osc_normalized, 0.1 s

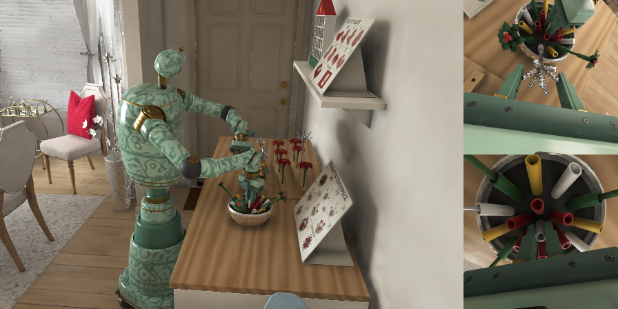R 504 -251 905, 0 0 -100, 79 -61 0, 15. L 458 -74 1007, 17 -67 -72, -89 -42 18, 54. Base. Camera 546 -1755 1691, -8 93 -35, 100 9 2

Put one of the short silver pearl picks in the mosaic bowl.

[0.000, 0.000, 0.000, 0.000, 0.000, 0.000, 1.00, 0.003, -0.009, -0.009, 0.000, 0.000, 0.000, 0.09, 0.000, 0.000, 0.000]
